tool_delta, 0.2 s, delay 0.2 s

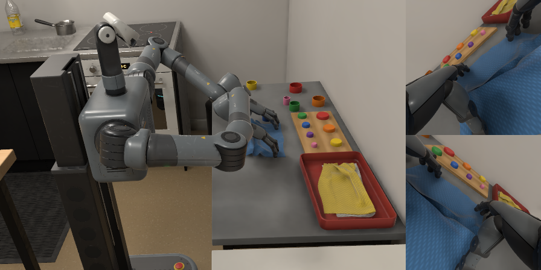R 141 818 1238, 0 100 -1, 99 0 -14, 96, tips 17 -25 116, 30 117 117, 6 120 118, -19 118 115. L 164 828 1420, 0 100 0, -99 0 13, 96, tips 17 37 106, 32 -129 107, 6 -131 107, -21 -131 104. Base. Camera 829, -3 51 86, 100 7 0

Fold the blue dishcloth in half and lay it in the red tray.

R500501483t500511505i499486508m500484507r501485506 L499499474501500500500t500486510i499513511m500515512r501515512 B500500500
